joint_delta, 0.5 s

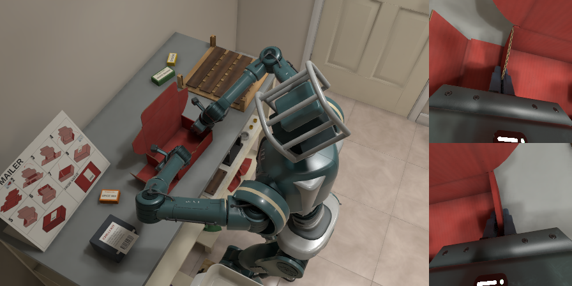R joints 96 32 -115 108 -127 65 -92, 524 -121 37, 54 -3 -84, 1 -100 4, 13. L joints 93 32 -114 107 -133 64 -89, 528 118 23, 57 0 -82, 0 -100 -1, 2. Torso joints 368. Base. Camera -162 762 1365, 34 -51 -79, -84 -55 0

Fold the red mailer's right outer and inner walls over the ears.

R482488489482487499506497 L490496493491488497505498 T499 B500500500
